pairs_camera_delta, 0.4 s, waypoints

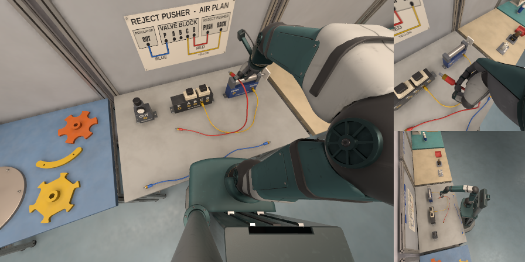R 170 -219 598, -51 34 79, 73 -32 61, 0, tips 18 37 107, 19 51 108, 7 45 63. Base. Head 0 64. Camera 1628, 0 -44 -90

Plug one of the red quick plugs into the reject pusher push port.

position x=+76 y=+28 z=+136 rotation rx=+4.6 ry=+4.9 rz=+11.7 thumb thumb_x=+2 thumb_y=+19 thumb_z=-12 index index_x=+4 index_y=-17 index_z=-13 middle middle_x=+0 middle_y=+0 middle_z=+0 | base forward=+0 left=+0 turn_left=+0.0
